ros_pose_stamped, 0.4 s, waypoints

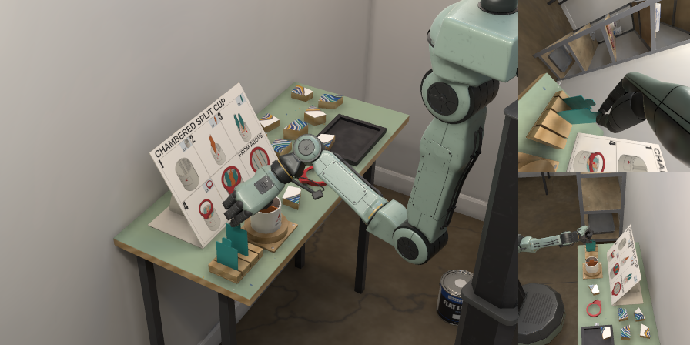R 544 180 146, 54 21 -82, -11 98 17, 0, tips 20 47 148, 23 63 150, 8 53 86, -13 48 77. Camera -569 1154 1390, 58 -55 -60, -70 -71 -2
pose: {position: {x: 0.5435, y: 0.1801, z: 0.1462}, orientation: {x: -0.030, y: 0.952, z: 0.100, w: 0.286}}
gripper: {position: 0.0000}
thumb: {thumb_x: 0.0197, thumb_y: 0.0468, thumb_z: 0.1481}
index: {index_x: 0.0229, index_y: 0.0626, index_z: 0.1499}
middle: {middle_x: 0.0080, middle_y: 0.0526, middle_z: 0.0864}
ring: {ring_x: -0.0134, ring_y: 0.0485, ring_z: 0.0770}

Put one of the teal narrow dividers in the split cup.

pose: {position: {x: 0.5546, y: 0.1327, z: 0.2124}, orientation: {x: -0.030, y: 0.953, z: 0.100, w: 0.285}}
gripper: {position: 0.0002}
thumb: {thumb_x: 0.0214, thumb_y: 0.0598, thumb_z: 0.1434}
index: {index_x: 0.0252, index_y: 0.0481, index_z: 0.1444}
middle: {middle_x: 0.0081, middle_y: 0.0527, middle_z: 0.0803}
ring: {ring_x: -0.0134, ring_y: 0.0489, ring_z: 0.0719}
